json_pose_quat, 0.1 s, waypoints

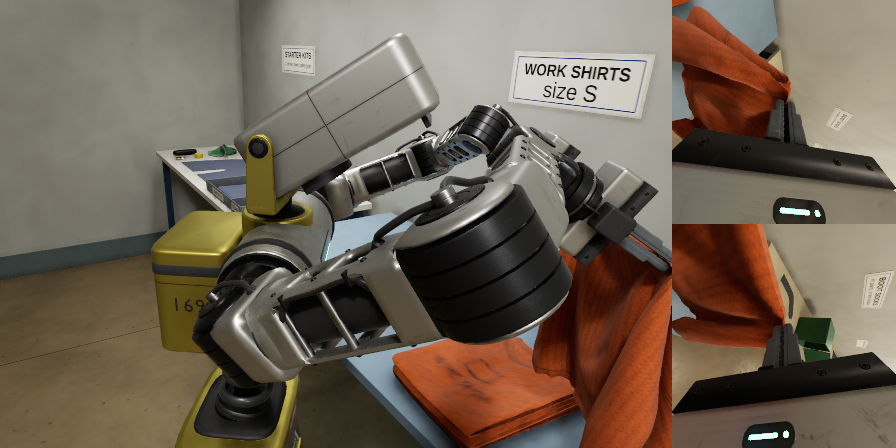R 520 -105 496, 85 0 -53, 53 0 85, 2. L 519 110 496, 85 0 -53, 53 0 85, 3. Base. Camera 175 -668 724, -7 94 -34, 100 8 2
{"right": {"position": [0.520, -0.105, 0.496], "rotation": [0.344, 0.618, 0.619, 0.341], "gripper": 0.002}, "left": {"position": [0.519, 0.110, 0.496], "rotation": [0.343, 0.618, 0.619, 0.341], "gripper": 0.003}, "base": [0.000, 0.000, 0.000]}

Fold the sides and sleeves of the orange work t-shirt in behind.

{"right": {"position": [0.520, -0.105, 0.497], "rotation": [0.343, 0.618, 0.619, 0.342], "gripper": 0.000}, "left": {"rotation": [0.344, 0.620, 0.617, 0.341], "gripper": 0.000}, "base": [0.005, 0.000, 0.060]}
